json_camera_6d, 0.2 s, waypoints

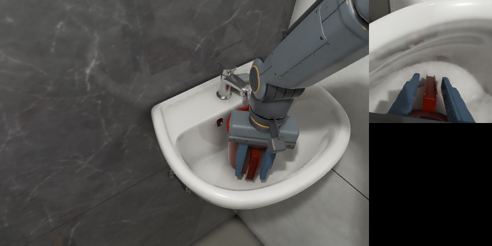R 149 108 821, -4 68 73, -99 -11 6, 43. Camera 1543, 4 -69 -73
{"arm": {"position": [0.149, 0.108, 0.821], "rotation": [-0.123, 0.726, -0.677, -0.992, -0.114, 0.058], "gripper": 0.043}}

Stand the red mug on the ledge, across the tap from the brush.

{"arm": {"position": [0.149, 0.109, 0.822], "rotation": [-0.123, 0.727, -0.676, -0.992, -0.114, 0.058], "gripper": 0.043}}
